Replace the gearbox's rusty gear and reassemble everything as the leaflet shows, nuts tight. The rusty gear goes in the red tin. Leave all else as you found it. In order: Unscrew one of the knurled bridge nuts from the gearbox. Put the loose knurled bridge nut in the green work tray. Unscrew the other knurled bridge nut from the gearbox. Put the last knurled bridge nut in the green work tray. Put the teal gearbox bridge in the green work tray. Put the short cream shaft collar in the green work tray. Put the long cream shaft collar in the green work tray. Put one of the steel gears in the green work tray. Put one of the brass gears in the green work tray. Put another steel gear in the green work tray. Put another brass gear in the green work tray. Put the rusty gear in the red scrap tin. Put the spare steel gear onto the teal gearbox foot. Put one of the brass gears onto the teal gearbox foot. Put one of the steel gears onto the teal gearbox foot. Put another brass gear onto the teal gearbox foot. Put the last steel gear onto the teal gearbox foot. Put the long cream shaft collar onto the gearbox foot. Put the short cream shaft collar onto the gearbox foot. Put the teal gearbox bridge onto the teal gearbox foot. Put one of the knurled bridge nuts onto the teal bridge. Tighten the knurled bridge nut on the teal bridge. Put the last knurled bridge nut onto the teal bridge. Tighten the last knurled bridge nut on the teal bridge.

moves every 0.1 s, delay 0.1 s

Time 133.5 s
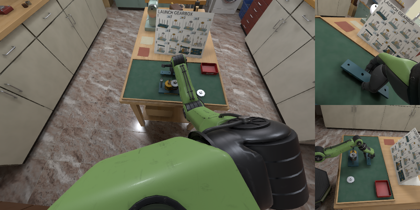C563 R527652396500600500506500600029t515526624i523570626m506569625r490543556e545617302

Rt500498500i500502500m500502500
Rt500497500i500503500m500503500
Rt500496500i500504500m500504500
Rt500493500i500506500m500506500r500498504
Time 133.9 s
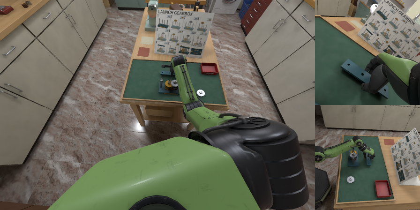C563 R527652396500600500507500600034t515523624i523572625m506572625r490543556e546617301

Ri500504500r500497506
Rr500498508
R500498500
R500492500r500500504
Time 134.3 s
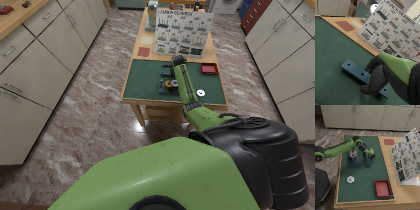C563 R527652396500600500507500600046t514517624i523578625m506578625r490540563e546617301

R500484500t501505500i500496500m500496500
R500473500500501500500i500490500m500490500
R500463500500502500500t500505500i500495500m500495500
R500452499500502500500t500504500i500494500m500495500
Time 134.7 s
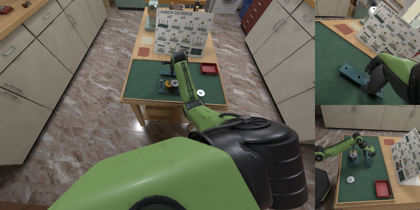C563 R527643396500600500508500600036t515520624i523571626m506571625r490540566e546616303

R500447494500502500500t500504500m500497500
R501457475499503500500t500504500
R503474454499503500500i500498499m500498499
R504489438t501510498i500494499m500494498r500500498
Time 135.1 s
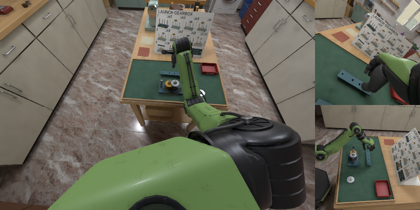C563 R527625389500600500511500599027t515525624i523567626m506568625r490540566e546613306

R504497434499501500500t500501500i500501500m501500500r500500501
R503501445499501500500r500500501
R502501461m500503501r500500501
R500501479i500501500
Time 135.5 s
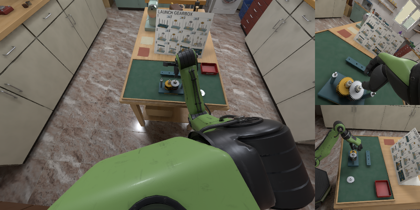C563 R529623365500600501513499599025t515527624i523567625m507567625r490540566e552622293

hold
hold
hold
hold
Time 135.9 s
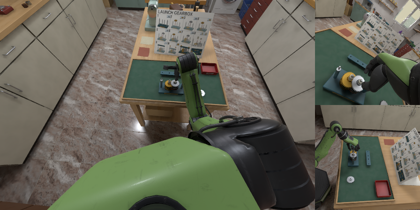C563 R530623361500600500513500599026t515527624i523567625m506567625r490540566e553623289

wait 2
R500508500500499500500
R500517501
R500521500500499500500
R500520500500499500500
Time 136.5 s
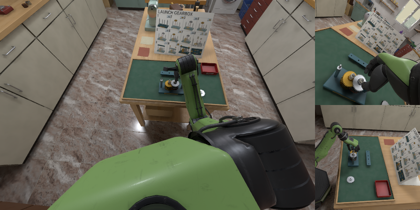C563 R530626361500600500512500599026t515527624i523567625m506567625r490540566e554624287

R500515500500499500500
R500510500501499500500t500504500i500497500m500496500
R499505500t500505500i500496500m500495500
R500502500500500500500t500505500i500496500m500495500
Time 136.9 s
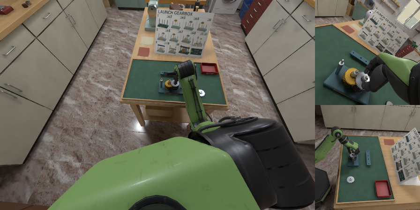C563 R530633362500600500511500599024t515527624i523567625m506567625r490540566e555626283

Rt500504500i500496500m500495500
Rt500504500i500496500m500495500
Rt500504500i500495500m500495500
Rt500504500i500495500m500500499
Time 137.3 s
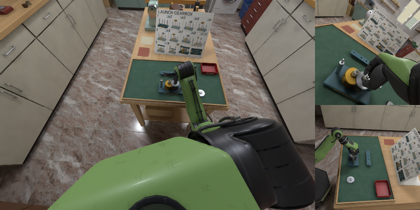C563 R530633362500600500511500599012t515533624i523561625m506560626r490540566e555626283

Rt500501500i500499500m500498499
Rt500506498i500498499m500496498r500500499
Rt501509496i499497498m500494498r500500497
Rt501509497i499496498
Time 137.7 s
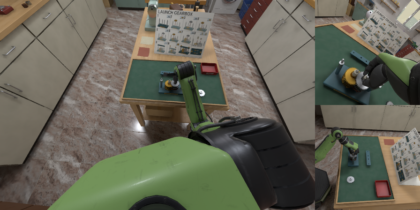C563 R530633362500600500511500599010t515535625i524560626m506559625r490540566e555626283

R499499500i499495499r500500497
R499496500t500508498i499495499r500500497
R499492500r500500497
R499485500500501500500t500509497i499495498m500494498r500500497
